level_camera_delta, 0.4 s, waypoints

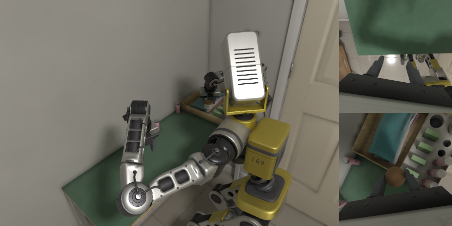R 187 753 1215, 2 91 41, 100 0 -4, 49. L -136 643 691, -5 100 7, 83 0 55, 61. Base. Camera 886, -3 56 83, 100 6 0

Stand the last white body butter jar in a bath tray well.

R622502600500554500494 L500500500
